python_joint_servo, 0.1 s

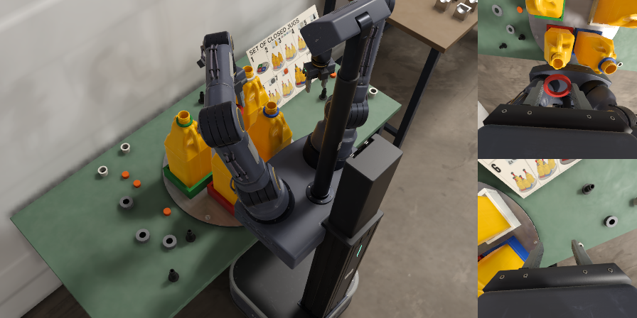R joints 22 14 -10 126 -28 33 14, 301 -366 221, 0 1 -100, -39 -92 -1, 56. L joints -33 6 5 103 -7 94 43, 272 91 479, -25 -1 -97, 4 -100 0, 54. Torso joints 573. Base. Camera -463 775 1620, 42 -40 -81, -69 -72 0
right.servo_j([0.388, 0.238, -0.168, 2.207, -0.482, 0.570, 0.247])
right.gripper.move(0.056)
left.servo_j([-0.568, 0.113, 0.084, 1.801, -0.117, 1.634, 0.749])
left.gripper.move(0.054)
torso.move(0.573)
base.move(0.000, 0.000, 0.000)

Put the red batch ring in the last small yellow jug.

right.servo_j([0.555, 0.296, -0.190, 2.138, -0.419, 0.509, 0.046])
left.servo_j([-0.567, 0.115, 0.084, 1.800, -0.116, 1.633, 0.750])
left.gripper.move(0.044)
